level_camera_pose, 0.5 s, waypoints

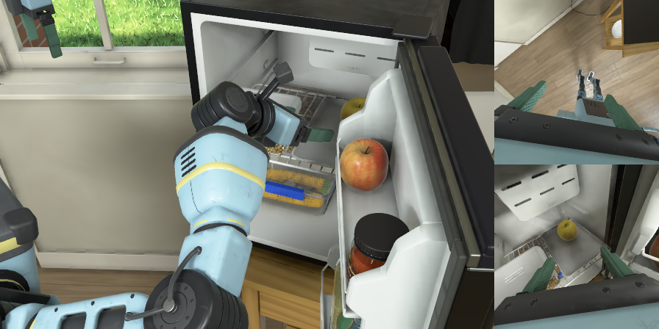R 84 528 771, 67 50 55, 63 0 -78, 86. L -456 476 1037, 0 100 0, 66 0 -75, 110. Camera 1906, -3 62 78, 100 4 0
R521632443567550555563500422086 L386619509500600500566500425110

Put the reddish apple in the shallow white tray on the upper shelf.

R517623422574559531539500408086
